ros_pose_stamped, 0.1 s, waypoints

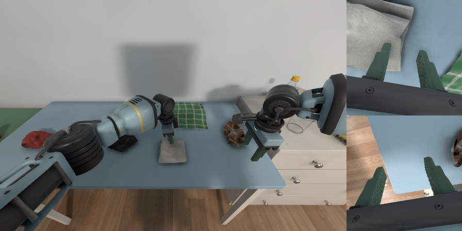R 473 -278 942, 0 0 -100, 100 1 0, 58. L 624 10 832, 1 -15 -99, 100 3 0, 40. Base. Head 0 40. Camera 191 0 1339, 77 0 -64, 0 -100 0
right_pose: {position: {x: 0.4734, y: -0.2776, z: 0.9417}, orientation: {x: 0.703, y: 0.712, z: -0.001, w: 0.002}}
right_gripper: {position: 0.0585}
left_pose: {position: {x: 0.6238, y: 0.0098, z: 0.8319}, orientation: {x: 0.695, y: 0.716, z: -0.050, w: 0.054}}
left_gripper: {position: 0.0402}
base: {forward: 0.0000, left: 0.0000, turn_left: 0.000}
head: {pan: 0.001, tilt: 0.698}

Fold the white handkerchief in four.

right_pose: {position: {x: 0.4735, y: -0.2777, z: 0.9417}, orientation: {x: 0.703, y: 0.711, z: -0.002, w: 0.002}}
left_pose: {position: {x: 0.6404, y: 0.0098, z: 0.8312}, orientation: {x: 0.689, y: 0.720, z: 0.005, w: 0.081}}
base: {forward: -0.0001, left: 0.0000, turn_left: 0.000}
head: {pan: -0.009, tilt: 0.697}
